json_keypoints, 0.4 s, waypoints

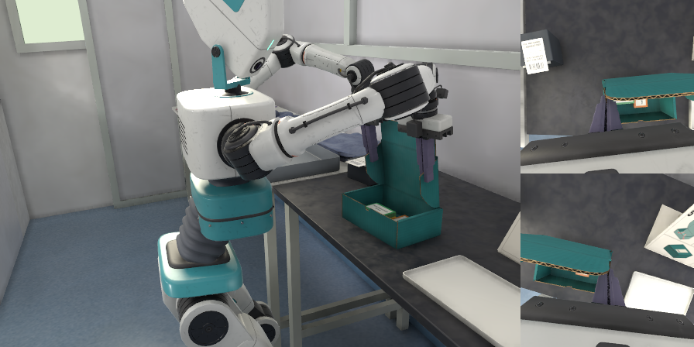R 524 -170 182, 15 3 -99, 26 -97 1, 2. L 488 42 180, 20 4 -98, 23 -97 1, 2. Base. Camera -151 -1085 575, 24 92 -32, 96 -27 -5
{"right": {"points": [506.6, -173.5, 300.4, 521.6, -159.8, 181.6, 527.2, -180.9, 181.9]}, "left": {"points": [463.7, 37.1, 297.6, 490.2, 31.2, 180.2, 485.1, 52.4, 180.0]}, "base": [0.0, 0.0, 0.000]}

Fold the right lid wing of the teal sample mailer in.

{"right": {"points": [460.9, -177.7, 274.1, 505.0, -159.5, 163.5, 507.7, -179.8, 163.1]}, "left": {"points": [422.0, 29.3, 273.1, 470.0, 28.1, 162.7, 465.4, 47.5, 162.3]}}
